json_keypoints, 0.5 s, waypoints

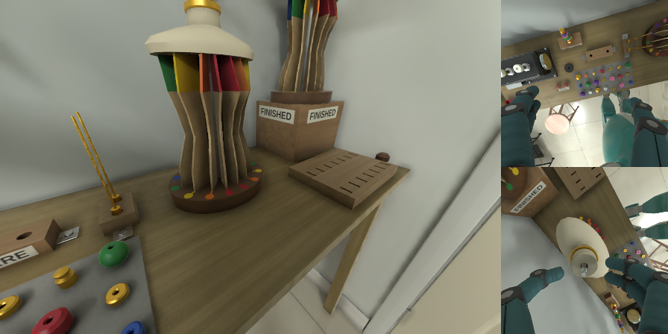R 513 -69 1105, 0 0 -100, -96 26 0, 55, tips 0 -36 133, 12 36 135, -12 36 135. L 340 321 1127, 1 0 -100, 0 -100 0, 126, tips 0 75 145, 12 -74 147, -12 -74 147. Base. Head -19 27. Camera 187 -30 972, 84 -29 -45, -32 -95 0
{"right": {"points": [512.4, -68.8, 1225.1, 548.6, -78.9, 1105.2, 476.4, -59.2, 1105.1], "thumb": [0.0, -36.3, 133.4], "index": [11.5, 35.6, 135.0], "middle": [-11.5, 35.6, 135.2]}, "left": {"points": [338.3, 322.0, 1246.8, 339.7, 248.3, 1127.2, 339.4, 394.4, 1126.5], "thumb": [0.0, 75.1, 145.4], "index": [11.5, -74.1, 146.5], "middle": [-11.5, -74.1, 146.5]}, "base": [0.0, 0.0, 0.000], "head": [-0.330, 0.471]}

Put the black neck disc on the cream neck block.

{"right": {"points": [499.9, -74.8, 1275.1, 536.0, -85.4, 1155.1, 463.6, -65.1, 1155.1], "thumb": [0.0, -36.4, 133.3], "index": [11.5, 35.8, 135.1], "middle": [-11.5, 35.8, 135.3]}, "left": {"points": [339.5, 321.5, 1247.0, 339.5, 248.4, 1127.1, 339.4, 394.5, 1127.0]}, "base": [0.3, 0.6, 0.000], "head": [-0.329, 0.469]}
